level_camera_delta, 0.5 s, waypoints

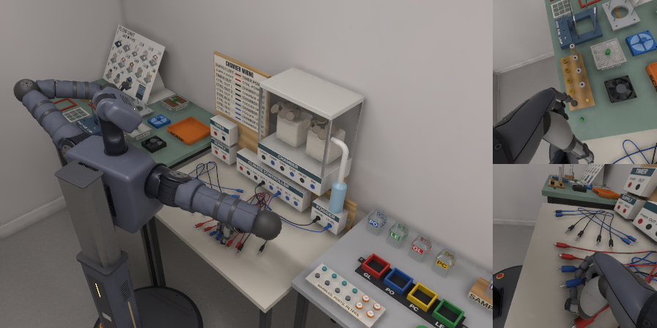R -103 1336 1229, -42 90 -12, -29 -1 96, 10, tips 18 29 106, 18 64 108, 7 44 74, -10 40 66, -22 39 59. L -541 1076 1657, 51 85 -10, 75 -50 -44, 72, tips 15 12 123, 16 -106 124, 6 -44 74, -10 -40 66, -21 -39 60. Base. Camera 2133, 1 61 79, 100 -1 0

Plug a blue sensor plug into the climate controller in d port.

R500501499500500500490t504528484i506472482m500500497r500500497l501500497 L500500500500500500499t500500500i500500500m500500500r500500499l499500501
